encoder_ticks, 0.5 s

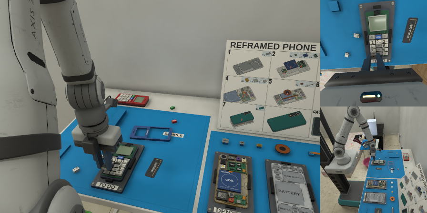R joints -22 31 137 0 11 21, 385 133 49, 0 0 -100, 3 -100 0, 16. Torso joints 537. Camera 0 -168 518, 80 27 -54, 29 -96 -6
1794,2402,3610,2045,2178,2286,16,537

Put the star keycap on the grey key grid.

1795,2413,3609,2044,2169,2287,12,537
